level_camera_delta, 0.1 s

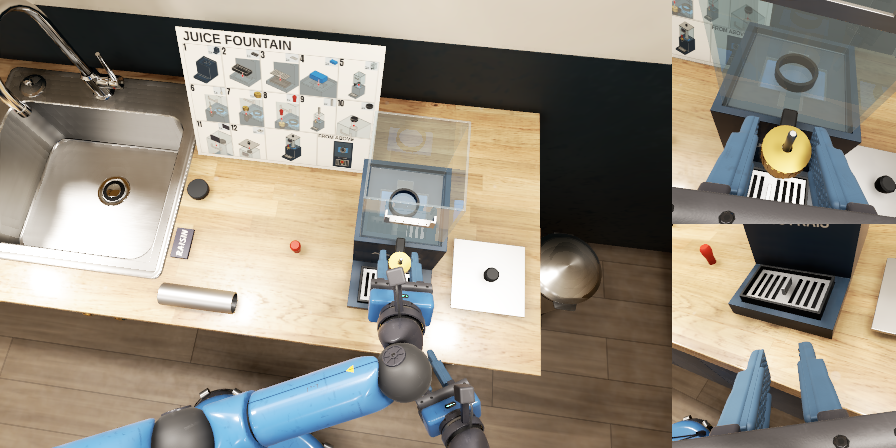R 141 884 22, -30 58 76, 93 0 37, 26. L 89 764 186, 7 58 81, 100 0 -8, 43. Base. Camera 992, -2 95 32, 100 2 0

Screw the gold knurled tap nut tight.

R500500500 L499499499500490500499 B500500500
